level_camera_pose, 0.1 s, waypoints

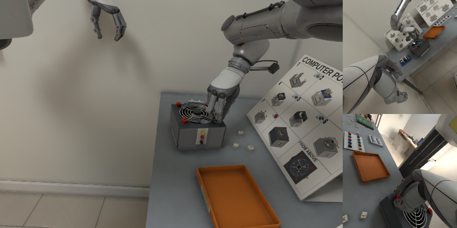R 168 329 564, -4 100 -2, -75 -4 -66, 9, tips 16 37 134, 26 61 135, 6 63 134, -11 47 60. L -223 168 836, 0 100 0, -100 0 10, 49, tips 13 -18 134, 25 -84 135, 6 -84 135, -11 -84 131. Base. Camera 438, 3 50 86, 100 -7 0
R542582391496600498425496434009t500500500i500500500m500500500r500500500 L444542459500600500400500510049t500500500i500500500m500500500r500500500 B500500500

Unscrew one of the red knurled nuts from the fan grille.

R542582391498600496468496405000t499508497i499496498m501497499r500499500 L444542459500600500400500508049 B501500500
